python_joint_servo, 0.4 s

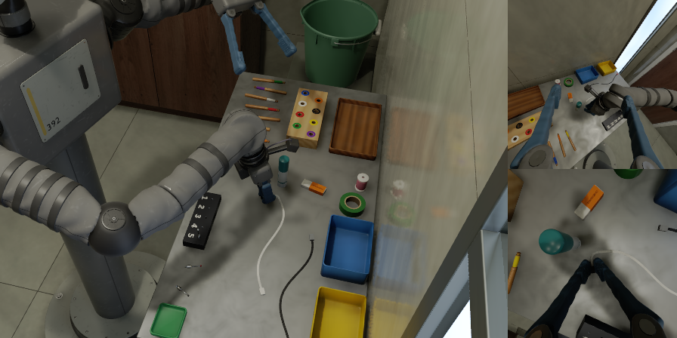R joints 75 -3 -85 81 -142 97 2, 498 186 895, 15 19 -97, 79 -61 0, 7. L joints 48 74 -4 142 -123 99 14, 434 266 1227, 73 -35 -59, -35 -93 13, 124. Camera 870 -531 1916, -33 57 -75, 86 52 2
right.servo_j([1.314, -0.058, -1.486, 1.415, -2.485, 1.697, 0.032])
right.gripper.move(0.007)
left.servo_j([0.842, 1.283, -0.074, 2.478, -2.153, 1.732, 0.243])
left.gripper.move(0.124)

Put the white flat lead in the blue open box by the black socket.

right.servo_j([1.375, 0.039, -1.449, 1.521, -2.457, 1.735, 0.043])
right.gripper.move(0.000)
left.servo_j([0.845, 1.282, -0.078, 2.478, -2.154, 1.733, 0.243])
